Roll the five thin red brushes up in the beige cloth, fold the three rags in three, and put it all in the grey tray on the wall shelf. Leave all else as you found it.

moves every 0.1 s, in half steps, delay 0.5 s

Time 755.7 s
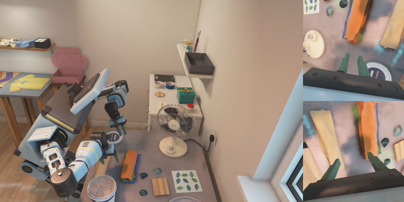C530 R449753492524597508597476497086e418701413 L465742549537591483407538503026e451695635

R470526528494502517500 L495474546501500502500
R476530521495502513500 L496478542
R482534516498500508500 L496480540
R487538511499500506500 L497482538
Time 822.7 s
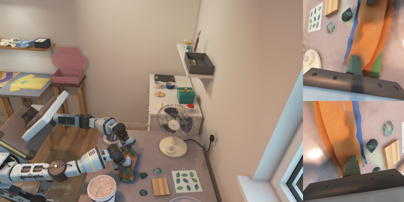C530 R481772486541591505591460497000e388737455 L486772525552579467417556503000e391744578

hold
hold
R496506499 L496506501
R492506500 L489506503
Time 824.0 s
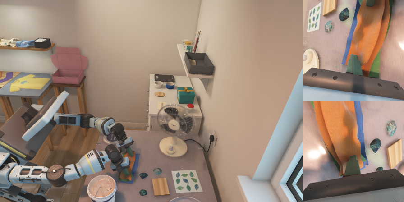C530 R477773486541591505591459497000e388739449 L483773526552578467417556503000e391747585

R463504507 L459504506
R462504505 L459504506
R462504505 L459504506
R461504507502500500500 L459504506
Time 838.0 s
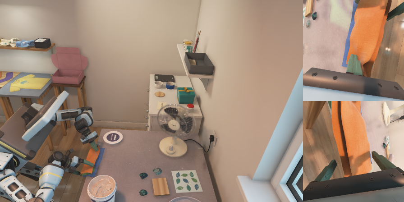C530 R415778496577561518562421500108e373754409 L420773534552578466417556503000e379756624

R504482501
R500478500
R500478500
R500480500
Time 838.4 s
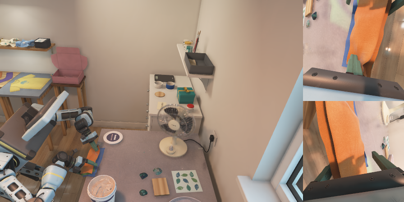C530 R421778495577561518562421500108e373754409 L420773534552578466417556503000e379756624

R500480500
R500480500
R500480500e502482500
R500480500
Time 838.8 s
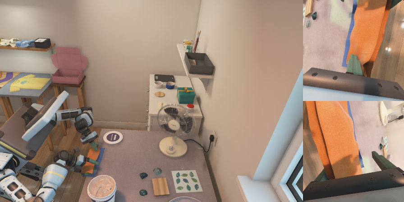C530 R422774495577561518562421500108e373752409 L420773534552578466417556503000e379756624

R500480500
hold
hold
hold
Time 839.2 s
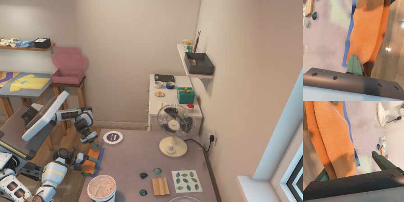C530 R422769495577561518562421500108e373749409 L420773534552578466417556503000e379756624

hold
hold
R492512500500500500460
R481524502500500500460
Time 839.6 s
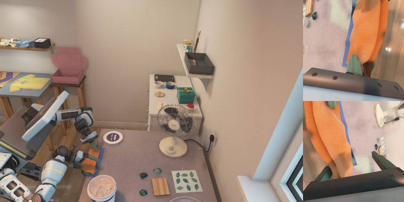C530 R421766495577561518562421500108e374747410 L420773534552578466417556503000e379756624

R477530502500500500460
R479528501500500500460
R485516501500500500473
R496506499
R500502500
hold
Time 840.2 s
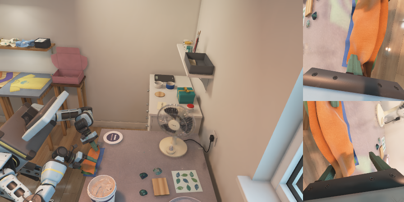C530 R419769495577561518562421500078e373750409 L420773534552578466417556503000e379756624

hold
hold
R498504501500500500494
R494508501
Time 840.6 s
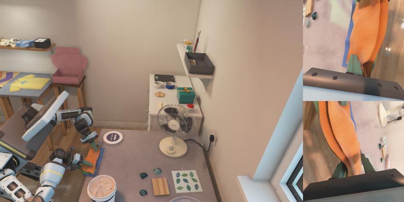C530 R417772495578561518562421500044e373751409 L420773534552578466417556503000e379756624

R492510500500500500494
R492510500
R492512500500500500494
R492510500
R496506501500500500494
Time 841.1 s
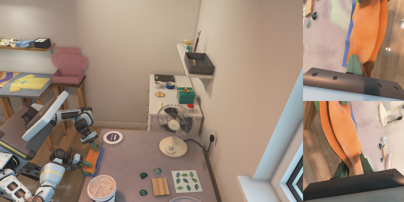C530 R416773496577561518562421500038e373751409 L420773534552578466417556503000e379756624

hold
R500502500500500500494
hold
R500502500500500502495
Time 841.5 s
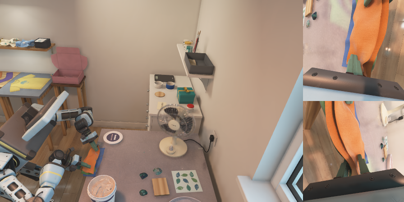C530 R414775495578561518562421500027e373753409 L420773534552578466417556503000e379756624

hold
R500504500500500502497
hold
R498508500500500502497
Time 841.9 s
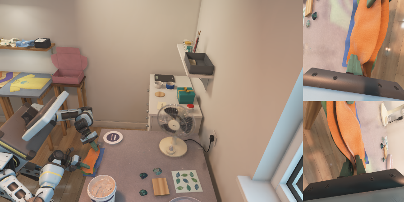C530 R414775496578560518561421500015e373753409 L420773534552578466417556503000e379756624

hold
hold
hold
R500506500501500504497 L496504501
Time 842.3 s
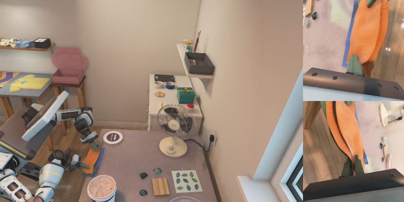C530 R414775496578560518561421500010e373753409 L420773534552578466417556503000e379756624

R500504500 L492504500
R498504500 L490504500
R498504500 L490504500
hold
hold
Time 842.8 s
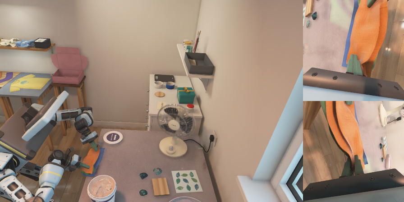C530 R414774496578559518560420500008e373753409 L419773535552578466417556503000e379756624

hold
R500506500
hold
L500496500500500500500
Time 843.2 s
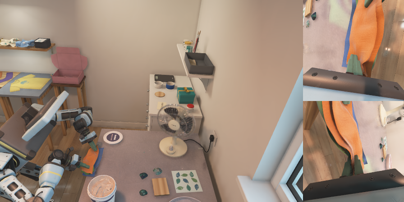C530 R414774496578560518561421500007e373752409 L417773535552578466417556503000e379757624

L498484501502500499500
L498474501503498497500
L500470502501498494500
L497468503501498494500
L493466504504496493500
L489466501506494491500
L489466501507492489500
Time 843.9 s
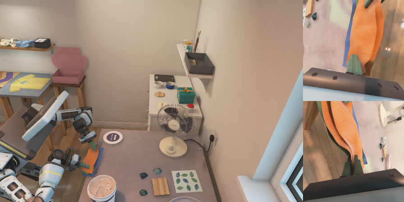C530 R414774496578560518561421500007e373752409 L417771535553578467418557504000e380755624

L493474502504494493500
L498488501
hold
hold
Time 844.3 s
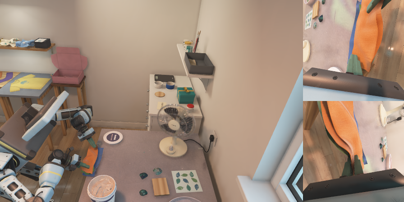C530 R414774496578560518561421500007e373752409 L416764535558576470421561503000e381750622

hold
hold
L487498501501498488540
L475496502504494476540
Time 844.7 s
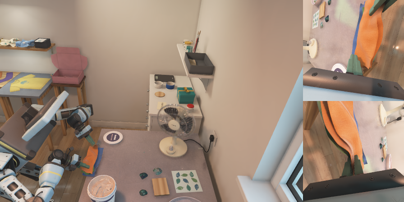C530 R414774496578560518561421500007e373752409 L415760536562574474423564502000e382748621

L472498503505492472540
L477504501504492474540
L484514500502496484540
L488524499499498494540
L494534501500500500540
L498540500500500500536
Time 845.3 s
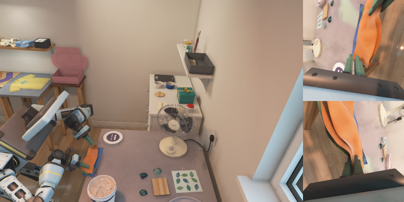C530 R414774496578560518561421500007e373752409 L411759536570567477431572501022e382747620

L502542500500500500500
L502540500
L502538500
L502536500e494516507
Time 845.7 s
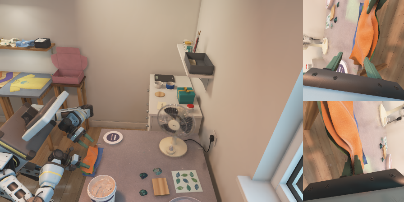C530 R414774496578560518561421500007e373752409 L408763536577560480439579500080e383750619

L502536500e494514507
L502534500
L500522500
hold
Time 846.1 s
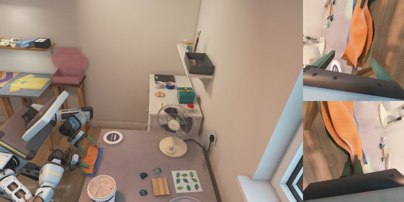C530 R414774496578560518561421500007e373752409 L408771536577560480439579500108e381756621

hold
hold
hold
hold
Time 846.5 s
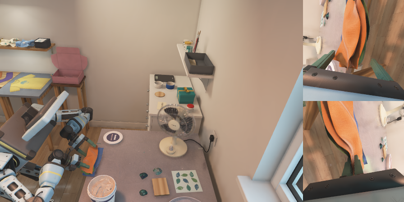C530 R414774496578560518561421500007e373752409 L408779536577560480438579500108e380759622

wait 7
L502502499500500498500
L513506499500500490500
L523510499500500484500
L529510499499500485500
L531506499500500492500
L531504499499500494500
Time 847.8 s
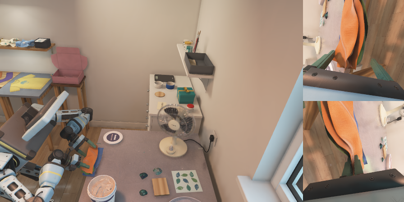C530 R414774496578560518561421500007e373752409 L408779536578560480439579500108e380759621

L529504499
L527504498500500498500
L527500498
L525500498
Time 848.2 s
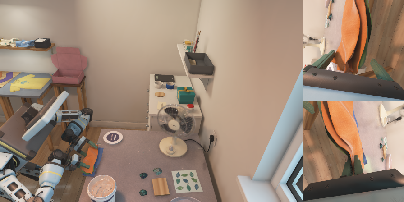C530 R414774496578560518561421500007e373752409 L414781536583552480447585500108e379761622

L525500500
L513496499
L502490500
L496488499
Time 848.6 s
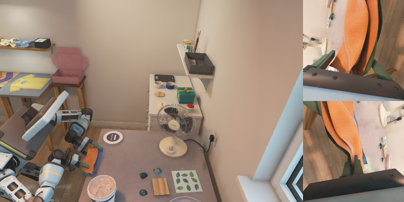C530 R414774496578560518561421500007e373752409 L420781536584551480448586500108e379761623

L496488501
L496490501
L496488501
L496488499
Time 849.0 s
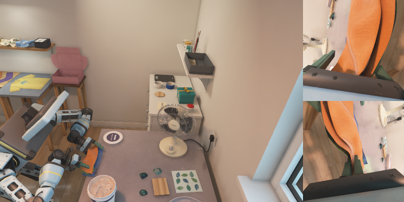C530 R414774496578560518561421500007e373752409 L423780536584551480448586500108e379761623

L494486499500500502500
L496484499e504482501
L496484501500500502500
hold
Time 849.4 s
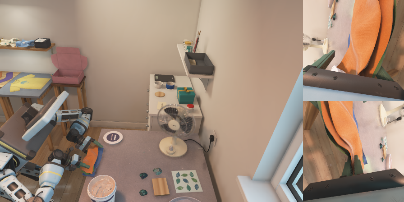C530 R414774496578560518561421500007e373752409 L422778536584551480448586500108e380759623

hold
hold
hold
hold
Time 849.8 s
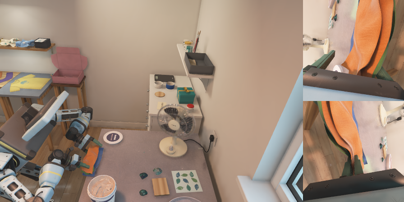C530 R414774496578560518561421500007e373752409 L421774536583551480448585500108e380756623

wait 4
L500492498501500504500
L502486499501500506500
L502482499501500506500
L502484500501500506500
L502486500501500506500
L504488499499500506500
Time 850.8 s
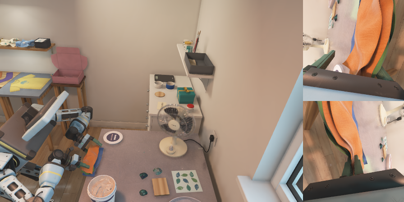C530 R414774496578560518561421500007e373752409 L420774536583552480447585500108e380756622

L504490499499500506500
L504490499
L504488501501500504500
L504490501501500504500
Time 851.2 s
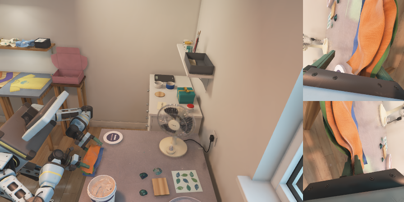C530 R414774496578560518561421500007e373752409 L421770536580556480443582500108e381753622

L502494500
hold
hold
hold
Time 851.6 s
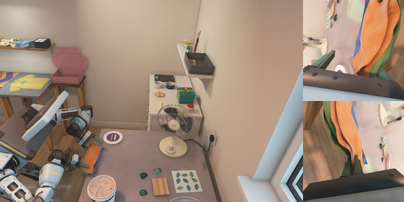C530 R414774496578560518561421500007e373752409 L422768536578559480440580500108e381751622

hold
hold
hold
hold
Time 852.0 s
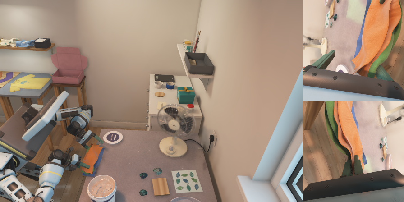C530 R414774496578560518561421500007e373752409 L422767536577560480439579500108e381751622

L492512500500500502460
L482524500500500502460
L479530501500500500460
L479528501500500500460
L487518501500500500467
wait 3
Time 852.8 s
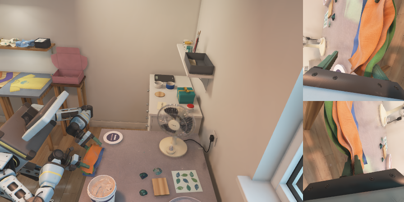C530 R414774496578560518561421500007e373752409 L419771536577560480438579500077e381753622

hold
hold
hold
L498504500500500500494
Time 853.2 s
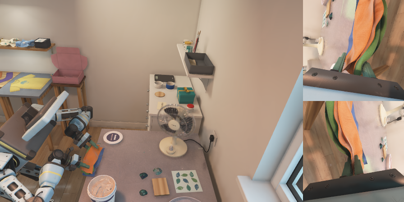C530 R414774496578560518561421500007e373752409 L417773536577560480438579500044e381754622

L494508499
L494510501
L494510501500500500494
L492510500
L492510500500500500494
hold
L498502500500500500494
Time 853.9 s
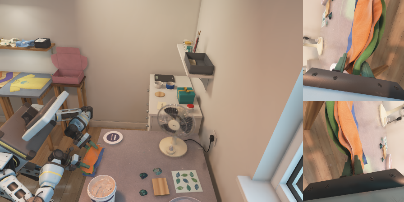C530 R414774496578560518561421500007e373752409 L416774536577560480438579500038e381755622

L500500500
L500500500500500500494
hold
L500502500500500500495
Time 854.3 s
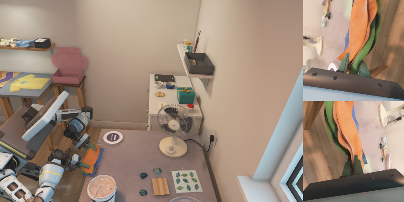C530 R414774496578560518561421500007e373752409 L415776536577560480438579500026e380756622

hold
L502504500501500502496
L500506500501500502500
L500506500
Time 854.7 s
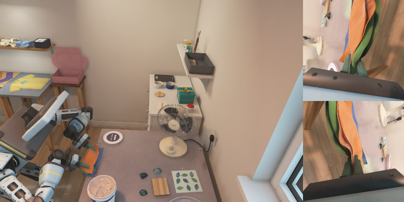C530 R414774496578560518561421500007e373752409 L415776536577560480439579499015e380756622

hold
L500506500500500502497
hold
hold
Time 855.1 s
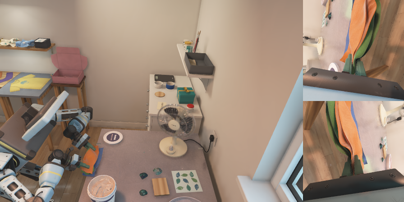C530 R414774496578560518561421500007e373752409 L415775536578560480439579500010e381756622

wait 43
R500502500 L500502500
R500498500 L500498500
R500496500 L502494500501500502497
R500494500 L502492500
R502492500 L500490500
R502490500 L500490500
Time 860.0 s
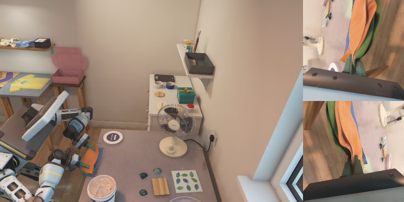C530 R414774496578560518561421500007e373752409 L415775536578559480439580499010e381756622

R502490499 L502488499
R502488499 L504486499
R504484499 L504484499
R506482499e501482502 L506482501
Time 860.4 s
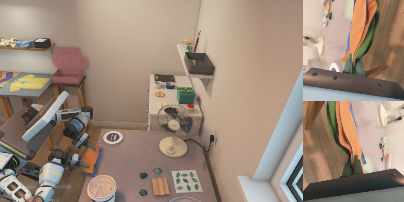C530 R414772496577561518562421500007e373751409 L415774536577560480439579500009e381755622

R508480500 L508480500
R510478500 L508478500e501480502
R510480500 L508478500
R510478500 L510478500
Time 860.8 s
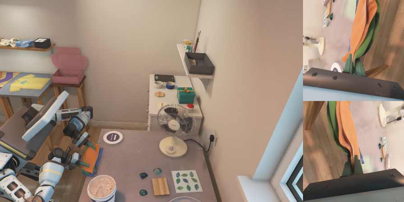C530 R415770495577561518562421500007e373750409 L415771536577560480439579500009e381753621

R511478499 L511480499
R513478499 L513478499
R516478500 L516476500
R518476500 L518476500
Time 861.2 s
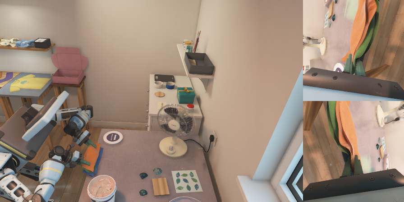C530 R416766496577561518562422500007e374746410 L417766536577560480439579500009e382750621

R520474501 L520476501
R523474499 L522474501
R525474500 L525472500
R525474500 L523474499
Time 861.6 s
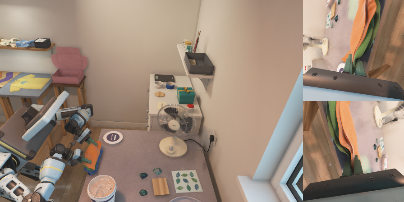C530 R419761495577561518562422500007e374744410 L419762536577560480438579500009e382747621

R523474499 L523474499
R522476501 L520476501
R514484501499500498500 L512484501
hold
